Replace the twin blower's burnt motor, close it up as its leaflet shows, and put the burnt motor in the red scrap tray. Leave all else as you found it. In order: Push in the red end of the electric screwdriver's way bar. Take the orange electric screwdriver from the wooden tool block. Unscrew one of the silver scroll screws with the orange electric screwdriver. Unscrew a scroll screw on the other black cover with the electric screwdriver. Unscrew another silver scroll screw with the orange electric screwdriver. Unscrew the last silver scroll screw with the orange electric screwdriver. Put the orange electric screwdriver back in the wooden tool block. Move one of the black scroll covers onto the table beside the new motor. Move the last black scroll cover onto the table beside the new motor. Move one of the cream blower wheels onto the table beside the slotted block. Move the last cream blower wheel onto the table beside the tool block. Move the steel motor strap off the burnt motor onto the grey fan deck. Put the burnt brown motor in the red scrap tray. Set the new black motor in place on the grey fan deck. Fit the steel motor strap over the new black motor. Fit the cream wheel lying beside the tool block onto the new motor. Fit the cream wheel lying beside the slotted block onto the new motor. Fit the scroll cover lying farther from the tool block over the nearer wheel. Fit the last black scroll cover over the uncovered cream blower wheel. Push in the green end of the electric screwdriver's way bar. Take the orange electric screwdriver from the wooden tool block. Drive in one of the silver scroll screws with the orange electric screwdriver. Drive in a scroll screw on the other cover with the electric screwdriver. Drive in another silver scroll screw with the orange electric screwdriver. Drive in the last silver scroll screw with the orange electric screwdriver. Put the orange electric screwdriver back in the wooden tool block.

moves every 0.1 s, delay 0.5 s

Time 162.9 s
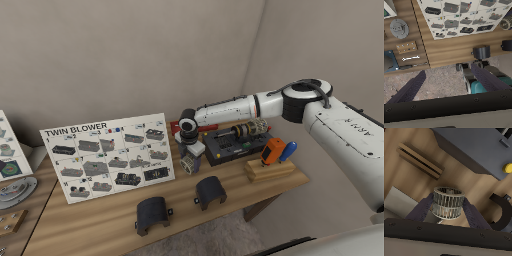C542 R498632336500600500568500427079e566537318 L406545276500600500597500524128e370506216

R500482500
R500492500
R500497500
hold
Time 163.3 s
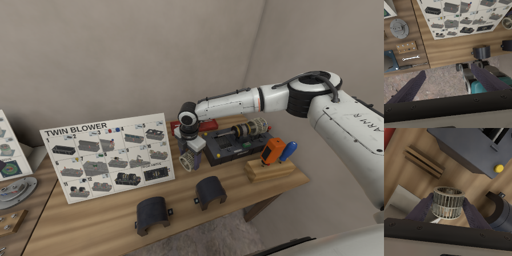C542 R498624336500600500568500427079e567533318 L406545276500600500597500524128e371506216

hold
R500495501
R503488502500501500500
R511479508500506500500
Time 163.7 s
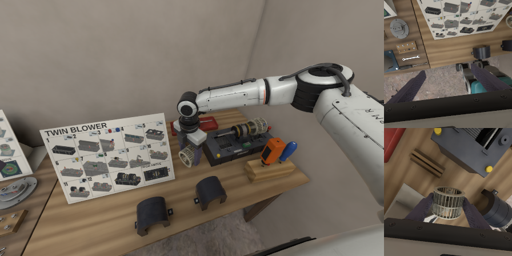C542 R498617336500600500568500427079e568529318 L406545276500600500597500524128e371506216

R521473514500511500500e518483495
R528468520500515500500
R532466523499517499500
R534466524499518499500
R533468523500517499500
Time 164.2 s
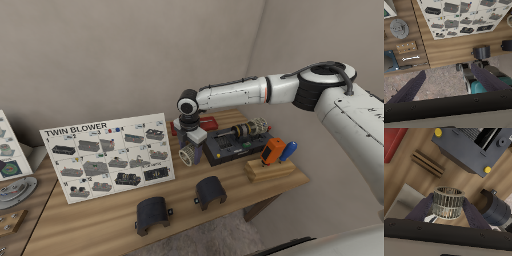C542 R499614336500600500567500426079e569528317 L406545276500600500597500524128e371506216

R525481518501513500500
R516497511500508500500
R508512506500504499500
R502521502
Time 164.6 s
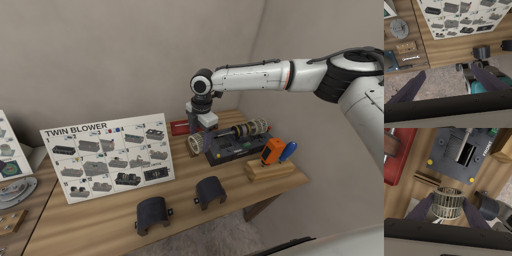C541 R510601344500600500550500413079e578521315 L406545276500600500597500524128e370506216

R500525500e499507502
R499524500
R499520500
R500514500
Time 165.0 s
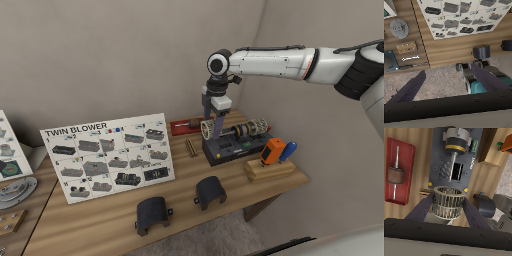C541 R521592352500600500532500405079e585519312 L406545276500600500597500524128e370506216

R500508500
hold
hold
hold
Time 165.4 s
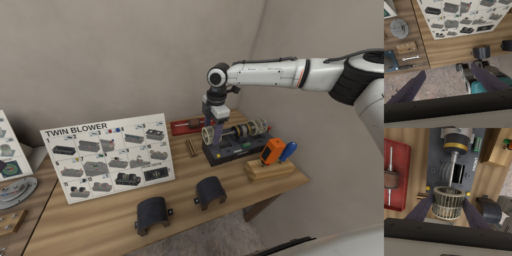C542 R522603352501600500531500405079e584523313 L406545276500600500597500524128e370506216

R502499501
R504499501
R505499502
R505499502
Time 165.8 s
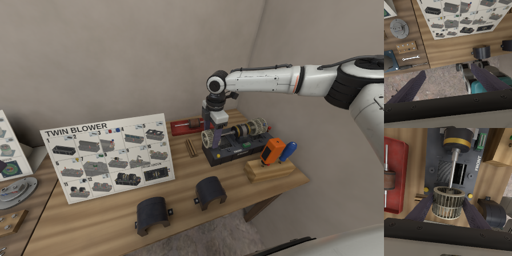C542 R522607353500600500531500405079e584525313 L406545276500600500597500524128e370506216

hold
R502500500500501500500
hold
hold
R504499502
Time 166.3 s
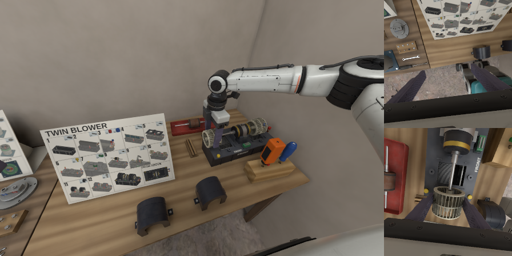C542 R523607353500600500531500405079e585525313 L406545276500600500597500524128e370506216

R510499503
R515499505
R518500506
R519499507
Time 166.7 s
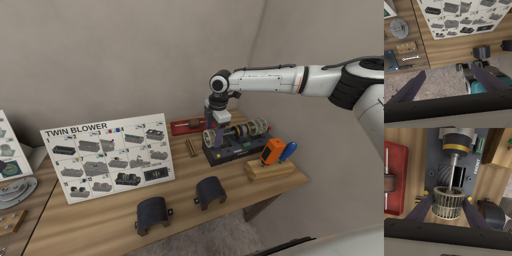C542 R524607353500600500530500405079e586525313 L406545276500600500597500524128e370506216

R519499506
R516499505
R512500504e505497497
R508499503
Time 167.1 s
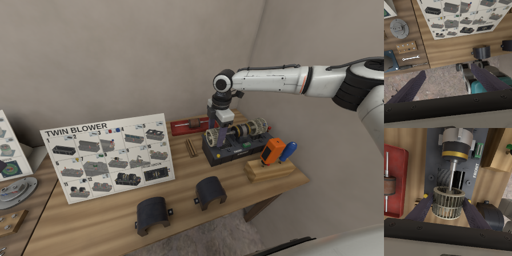C542 R528607354500600500530500405079e588525312 L406545276500600500597500524128e370506216

R505499502
R503500501
hold
R501499500
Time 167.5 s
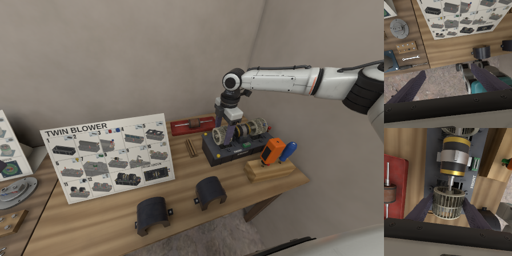C542 R536607357500600500530500405079e593526310 L406545276500600500597500524128e370506216

hold
R501500500500500500515
hold
hold
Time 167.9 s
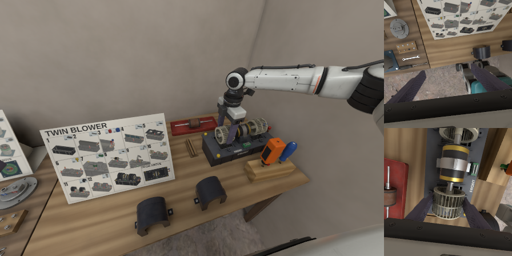C542 R539606358500600500530500405079e594525309 L406545275500600500597500524128e370506216

hold
hold
hold
hold
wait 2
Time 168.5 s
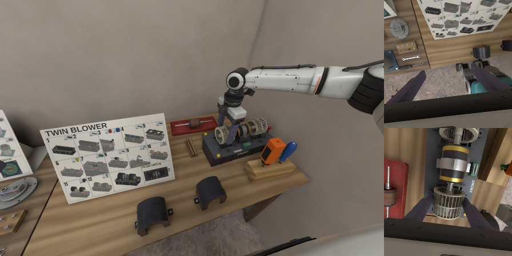C542 R539606358500600500530500405093e594525309 L406545276500600500597500524128e370506216

R499494500
R499486500
R500473500
R500463499500499500500
R494458494500496500500
R487460487500492500503e496481497
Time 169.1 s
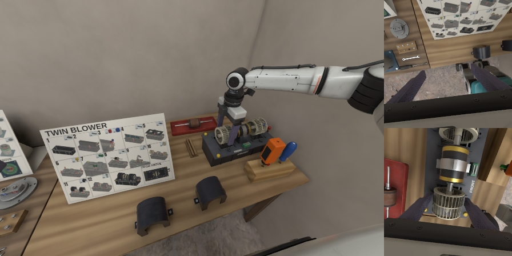C542 R539606358500600500530500405094e594525309 L406545276500600500597500524128e370506216

R480474479500488499500
R475490473500484499506
R472502471499482500500
R471509471499482500500
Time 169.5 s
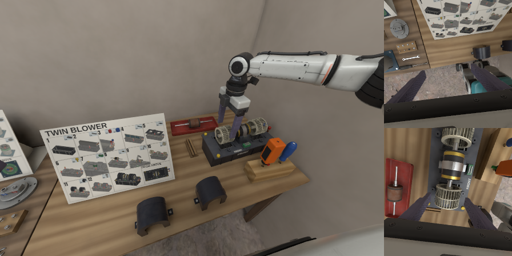C542 R538593358500600500532500405094e595521308 L406545276500600500597500524128e370506216

R471511470500482500500
R471510470500482500504e487498505
R471510470499482501500e484498506
R472510470499482500503
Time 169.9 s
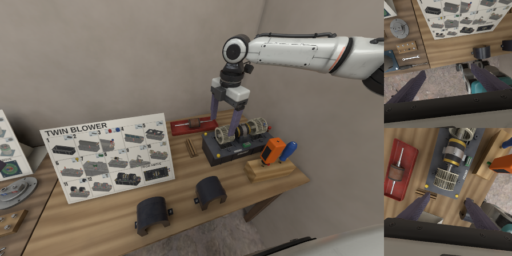C541 R529584348500600501550500414100e593515307 L406545276500600500597500524128e371506216

R471511470499482500500
R471511470500482501500
R471510470500482501500
R472510470499482500504
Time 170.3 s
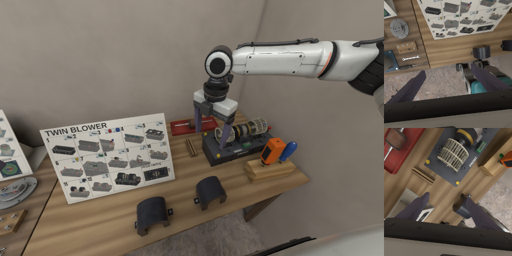C542 R516588335501600501572500431104e587515310 L406545276500600500597500524128e370506216

R471510471499482500500e470501505
R471510470500482501500e469500503
R472510470500482501500
R471511470500481500505
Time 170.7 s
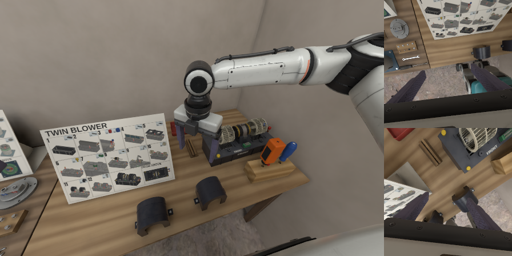C542 R503593321500600501589500454107e578516313 L406545276500600500597500524128e370506216

R471510471500482500500
R471510470500482500500
R471510470499482501500
R472511471499482501504
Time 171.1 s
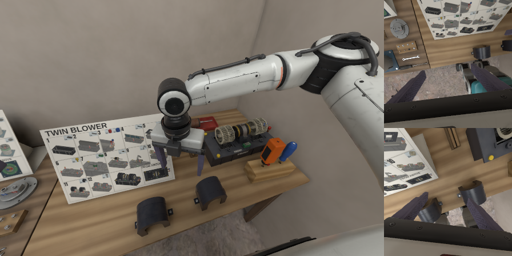C542 R490598308500600500598500480111e565517316 L406545276500600500597500524128e370506216

R476514475500484501500e468506493
R480516479500488501500
R488515487500493500500
R496512496500497500500
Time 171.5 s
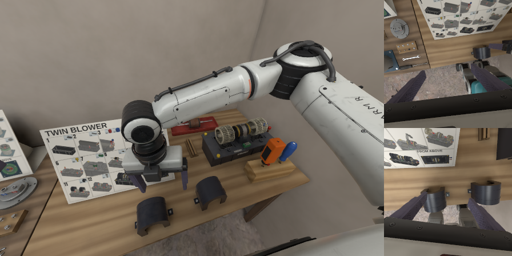C542 R477602295501600500600499509116e549519316 L406545276500600500597500524128e370506216

R499507500
hold
R500500500
hold
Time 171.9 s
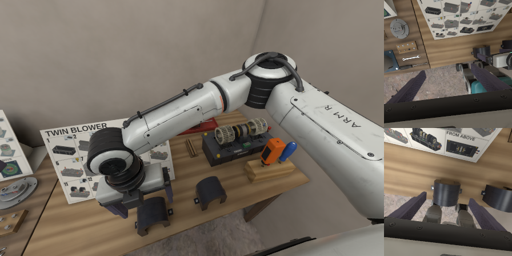C541 R467609285501600500595500530120e535523314 L406545276500600500597500524128e371506216

R500500500
R500505500
R500511500
R500521500
R500528501
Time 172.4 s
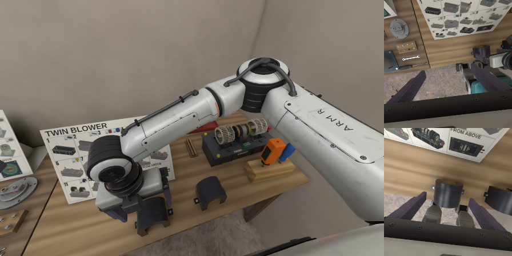C542 R466611284500600500595500531120e533525313 L406545276500600500597500524128e370506216

R500531500
R500530500
R500523500
R500515500e497506499
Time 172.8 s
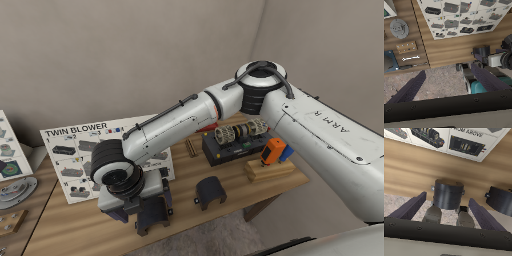C542 R466615284500600500595500531120e533527313 L406545276500600500597500524128e370506216

R500507500e498500499
hold
hold
R500499500500500500460
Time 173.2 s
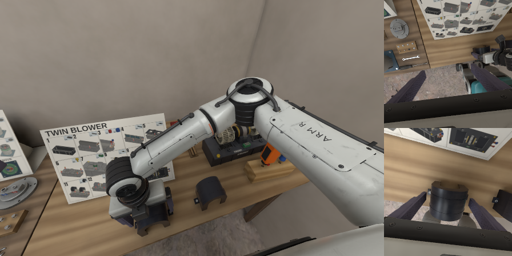C542 R466628284501600500595499531120e531534313 L406545276500600500597500524128e370506216

R500500500500500500460
R500500500500500500460
hold
R500500500500500500460
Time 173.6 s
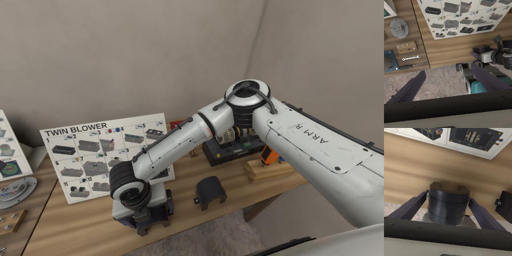C542 R466630284500600500595500531120e530535313 L406545275500600500597500524128e370506216

R500500500500500500490
R500499500500500500490
R500494500500500500490
R500486500
R500475500
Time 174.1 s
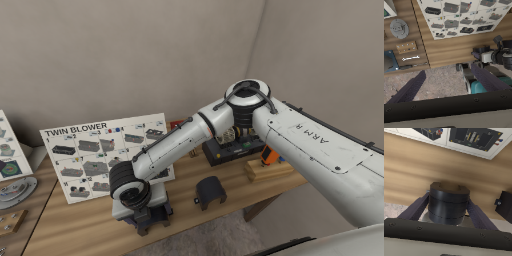C542 R466630285500600500595500531097e530535313 L406545276500600500597500524128e370506216

R500467500
R500472500
R500482500
R500491500
hold
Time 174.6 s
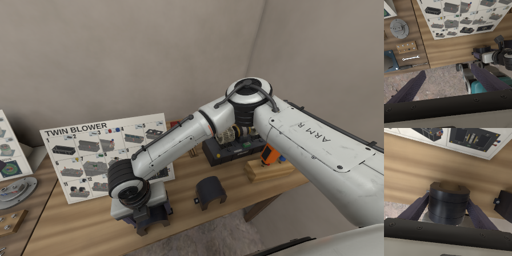C542 R466627284500600500595500531097e531534313 L406545276500600500597500524128e370506216

hold
hold
R503498504500503500500
R508495509500506501500
